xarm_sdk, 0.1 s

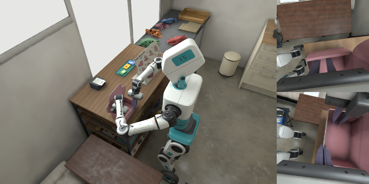R 431 49 903, 1 27 -96, 100 -2 1, 3. L 482 186 881, 0 3 -100, 100 -4 0, 21. Base. Camera -132 949 2232, 34 -60 -73, -89 -45 -4
right.set_servo_cartesian([430.8, 48.8, 903.1, 179.5, -15.6, 89.0])
right.set_gripper_position(17)
left.set_servo_cartesian([482.2, 185.8, 881.3, 179.9, -1.9, 87.7])
left.set_gripper_position(139)
base.move(0.0, 0.0, 0.0)

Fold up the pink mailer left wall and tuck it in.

right.set_servo_cartesian([431.0, 33.1, 900.2, 179.8, -13.9, 88.1])
right.set_gripper_position(0)
left.set_servo_cartesian([485.2, 204.0, 877.3, 179.7, -4.8, 87.7])
left.set_gripper_position(135)
base.move(-0.2, -0.2, 0.0)
